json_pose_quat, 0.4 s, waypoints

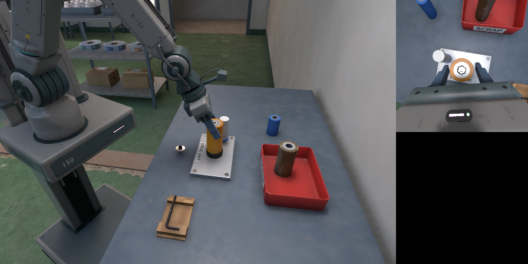R 513 222 118, 35 25 -90, 58 -81 0, 64. Camera 792 -283 523, -45 67 -59, 84 54 -3
{"arm": {"position": [0.513, 0.222, 0.118], "rotation": [0.069, -0.929, -0.297, -0.210], "gripper": 0.064}}

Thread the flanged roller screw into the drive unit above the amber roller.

{"arm": {"position": [0.473, 0.205, 0.206], "rotation": [0.025, -0.871, -0.464, -0.158]}}
